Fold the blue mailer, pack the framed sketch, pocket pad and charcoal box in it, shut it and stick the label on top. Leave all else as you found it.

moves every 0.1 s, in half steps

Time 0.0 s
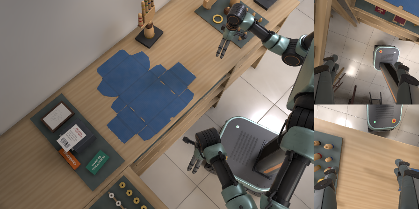C568 R584824460500600500453500412126t500425646i512574647m488574647e651787425 L540805314500600500547500588126t500575645i512426647m488426647e572727244

R502498501t500501500i500499500m500499500 L503498499t500499500i500501500m500501500
R495498501497506501500t500509500i500491500m500491500 L496496507503504502500t500491500i500509500m500509500
R485496503494514503500t500512500i500488500m500488500 L483496518510512503500t500488500i500512500m500512500
R475492504490522506500t500511500i500489500m500489500 L470494531515520506500t500489500i500511500m500511500
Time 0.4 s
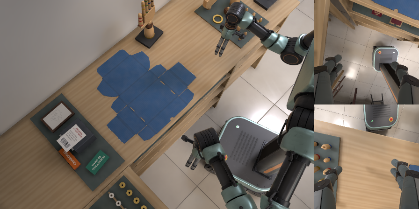C568 R581824461499600497447497415111t500435646i512563647m488563647e650787426 L537805316499600505552497585112t500565646i512436647m488436647e573729244

R465490505485530505500t500508499i500490499m500490499 L460492539518526508500t500492500i500511500m500511500
R459486506484534504500t500506500i500489500m500489500 L455492545520530509500t500493500i500511500m500511500
R461486507484534504500t500506500i500489500m500489500 L454492547521530508500t500494500i500511500m500511500
R462484505482534503500t500506500i500488500m500488500 L454492550521530508500t500494500i500511500m500511500
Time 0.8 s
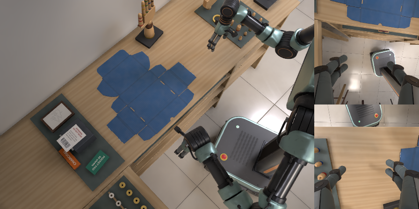C568 R573822461495599488430487429093t500442646i512552647m488552647e644785433 L528804325496598518568489573093t500557646i512447647m488447647e576746249

R462482505480534502500t500507500i500496500m500496500 L452490550521532508500t500494500i500504500m500504500
R465480505481532500500t500508500i500496500m500496500 L453490549521530508500t500493500i500504500m500504500
R464480506481534500500t500508500i500497500m500497500 L452492550521530508500t500492500i500504500m500504500
R465480505481532500500t500499500 L452492550521530508500t500501500i500503500m500503500
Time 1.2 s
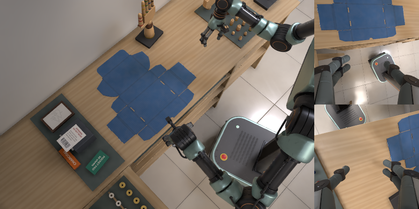C568 R564818462489596474414478455076t500452646i512545647m488545647e639781440 L516802338498593536585482550077t500549646i512454647m488454647e575761261

R463478504481532500500t500507500i500490499m500490499 L453492551521532508500t500492500i500510500m500510500
R463478504480532498500t500503500i500499500m500499500 L453492551520532509500t500497500i500501500m500501500
R465478505480532498500t500503500i500499500m500499500 L451492552520532509500
R466478506480532498500t500501499i500504500m500504500 L452492550518530508500t500499500
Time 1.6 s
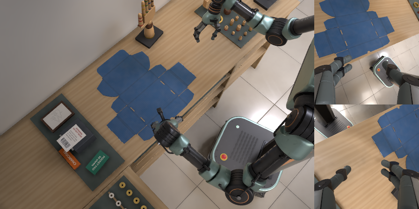C568 R555813463483592464405475480070t500454646i512542647m488542647e633778445 L505801349503587550595481526071t500546646i512457647m488457647e570769277

R466476506479532497500 L452492550520530509500
R467476504479532497500i500502500m500502500 L453492551519530511500
R467474504479532497500 L452492553519530511500
R467476504479532497500 L451490555520530509500
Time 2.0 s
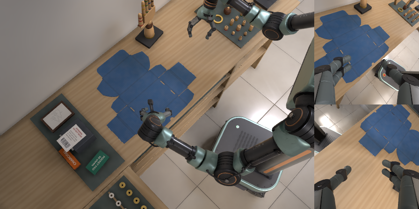C568 R547808464476586455403477507071t500455645i512544647m488544647e629774450 L494799361510579561599486502072t500545646i512456647m488456647e561771293

R467478504479530497500 L453492551520530509500
R466476506479530497500 L452490553519530511500
R467476504477530496500 L453490551520530514500
R467476504477532496500 L463490548518526513500
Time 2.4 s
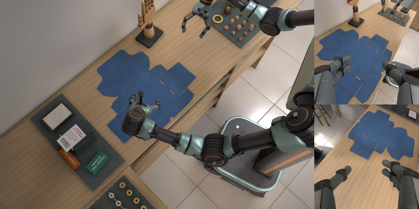C568 R539803465468579447407484533071t500455645i512544647m488544647e626770453 L484797372519570569597495477072t500545646i512456647m488456647e550765308

R469476505477530496500 L475492539514520511500
R469476505477530496500 L486492524509514508500
R469476505477528496500 L495494509
R475478504479526497500
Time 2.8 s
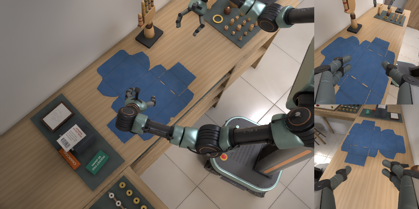C568 R532798466458570442416495554071t500455645i512544647m488544647e623767455 L481796377523567570595500469072t500545646i512456647m488456647e545759315

R479482504481522496500
R487490502488514497500
hold
R502496501
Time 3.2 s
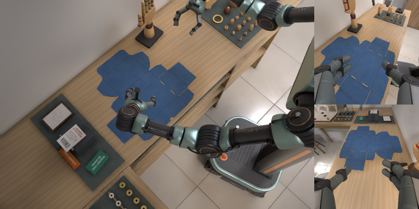C568 R529797466455567441421500561071t500455645i512544647m488544647e622765456 L481797377522567570595500469072t500545646i512456647m488456647e545759315

hold
hold
hold
L505496499
R504498498
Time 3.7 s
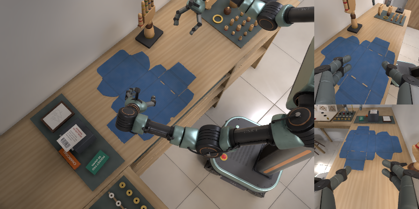C568 R529797466454567441421500561071t500455645i512544647m488544647e622765457 L481796377522567570595500470072t500545646i512456647m488456647e545759315

R505496496 L505496499
hold
hold
hold
B500501499
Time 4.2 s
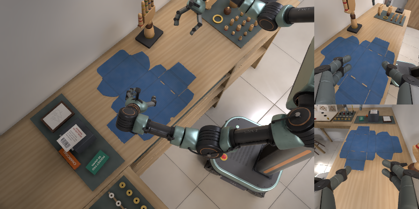C568 R529796466454567441421500561071t500455645i512544647m488544647e622765456 L481796377522567570595500470072t500545646i512456647m488456647e546760315

B500507496
R503498499 B501517491
B501530484
B502541478
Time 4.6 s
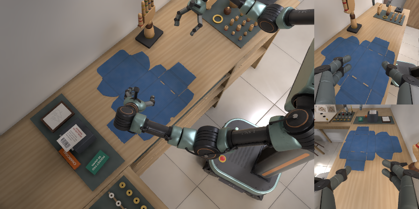C568 R530797465453566442423500563071t500455645i512544647m488544647e621765451 L479796377524568570594501467072t500545646i512456647m488456647e541760312

B503550474
B504557470
B504562467
B504565465
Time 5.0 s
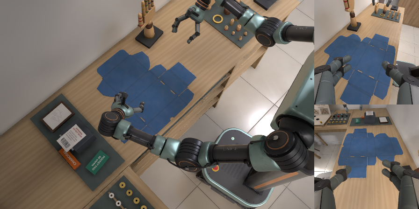C568 R526796455449567446427500569071t500455645i512544647m488544647e617765434 L470796371529567568592500460072t500545646i512456647m488456647e525760302

B504567463
B504564465
B504560467
B504556470
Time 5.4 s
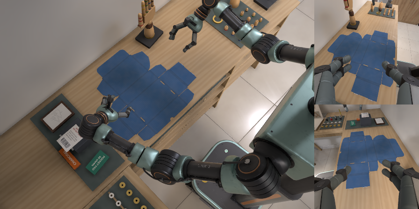C568 R521796442443567453436500577071t500455645i512544647m488544647e610765413 L455796366537567564586500449072t500545646i512456647m488456647e504760292

B503548474
L505496503500500500500 B502540478
B501529483
B501518490
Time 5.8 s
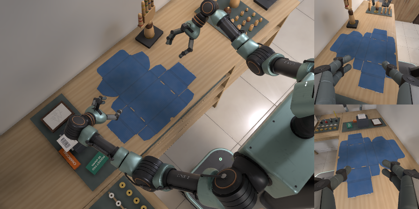C568 R517796436440567457442500581071t500455645i512544647m488544647e605765401 L446796364542567561583500444072t500545646i512456647m488456647e491759287

hold
hold
hold
hold
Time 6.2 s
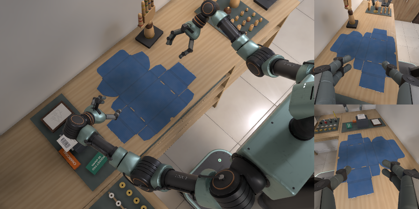C568 R518797436439567457442500582071t500455645i512544647m488544647e604765400 L446796365542567561582500443072t500545646i512456647m488456647e489760286

L500498496
hold
hold
hold
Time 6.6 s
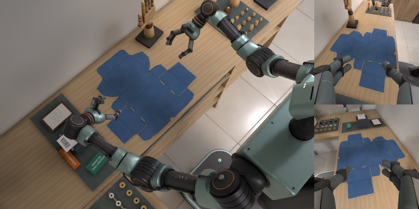C568 R517796436439567457442500581071t500455645i512544647m488544647e604765400 L446796364542567561582500443072t500545646i512456647m488456647e489760286

hold
hold
R503506499e496504502 L503506499e497504505
R501520498e496518502 L502520497e497518505
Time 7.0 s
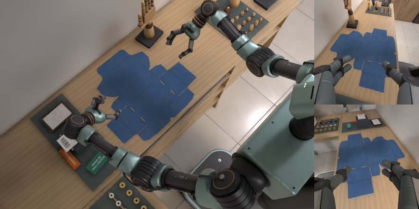C568 R518797436439567457442500581071t500455645i512544647m488544647e604766400 L446797364542567561582500443072t500545646i512456647m488456647e489760286

R501534498e496532502 L503532499e498532503
R501542498e497538501 L503542499e500538504
R503550499e497540501 L503550499e499538506
R504550498e497540501 L503550499e499538506
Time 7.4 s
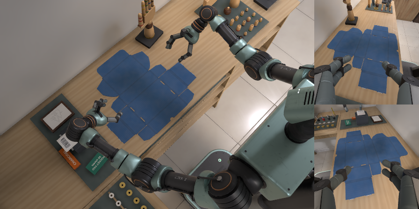C568 R518806436439567457442500582071t500455645i512544647m488544647e604774399 L446806364542567561582500443072t500545646i512456647m488456647e490768286

R504544498e497540501 L503542499e499538506
R501536498e496538502 L503536499e498538503
R501536498e496538502 L502536497e498538503
R501536498e496538502 L502538497e498538503
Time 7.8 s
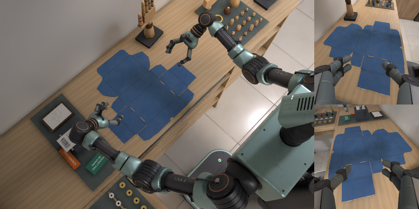C568 R518816436439567457442500582071t500455645i512544647m488544647e604783399 L446816364542567561582500443072t500545646i512456647m488456647e490777286

R503540499e496538502 L503540499e498538503
R503540499e496538502 L503540499e499536506
R503540499e496538502 L503538499e498538503
R503538499e496538502 L503536499e498538503
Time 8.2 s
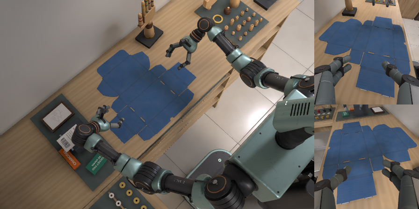C568 R518825436439567457442500582071t500455645i512544647m488544647e604792399 L446825364542567561582500443072t500545646i512456647m488456647e490786286

R501534498e496538502 L501534498e498538503
R502524497e496536502 L502526497e496536502
R501508498e496518502 Le498518503
R503500499
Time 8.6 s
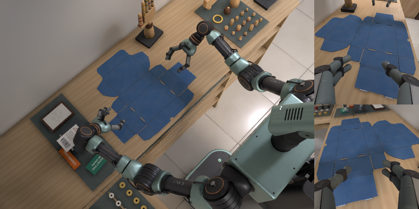C568 R518831436439567457442500581071t500455645i512544647m488544647e604800400 L446831364542567561582500443072t500545646i512456647m488456647e489794286

hold
L503500499
hold
R501498498 L503498499
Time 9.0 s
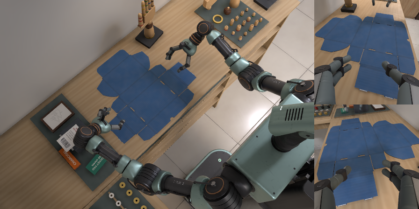C568 R518831436439567457442500582071t500455645i512544647m488544647e604800400 L446830364542567561582500443072t500545646i512456647m488456647e489794286

R503480499 L503480499
R504460500 L503460502
R505454503 L504454505
R505468503 L503470506
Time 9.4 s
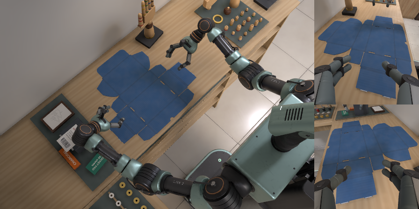C568 R518825436439567457442500582071t500455645i512544647m488544647e604799401 L446825365542567561582500443072t500545646i512456647m488456647e489793286

R502510504 L501510505
R501558503500502500500 L501556503
R500570500 L502568501
R501550498 L502550501
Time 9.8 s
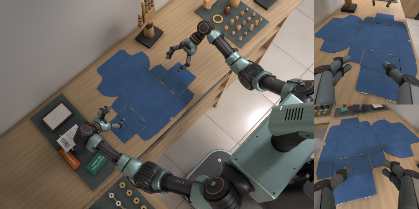C568 R518833437439567457443500582071t500455645i512544647m488544647e604799400 L446832366542567561582500443072t500545646i512456647m488456647e489793288

R502524497 L501526498
hold
hold
R503500499
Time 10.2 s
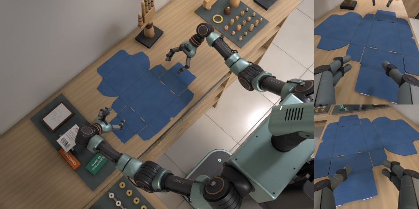C568 R518836437439567458443500582071t500455645i512544647m488544647e604800399 L446836366542567561582500443072t500545646i512456647m488456647e490793289

hold
hold
R501508498 L503508499503498499500
R502524497 L502520501503494499500
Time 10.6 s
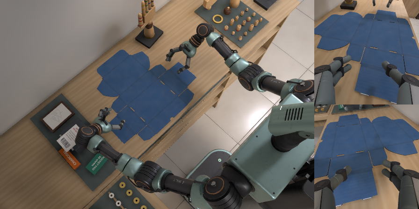C568 R518837437439567458443500582071t500455645i512544647m488544647e604800399 L446837366542567562583501444072t500545646i512456647m488456647e490793288

R503532495 L503530499503496499500
R503532495 L504534498501498498500
R507530492 L509532493
R512528488 L512530488
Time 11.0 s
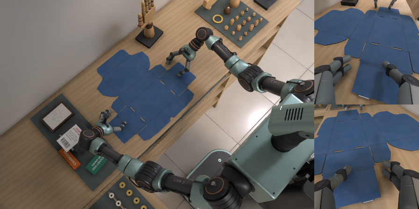C568 R518843436439567457443500582071t500455645i512544647m488544647e604801398 L446843366541566563584500445072t500545646i512456647m488456647e490794288

R519518483 L517520482
R525514478 L524514475t500500499
R533514471m500495500 L531512467m500505500
R539512462m500491501 L538512460m500508500
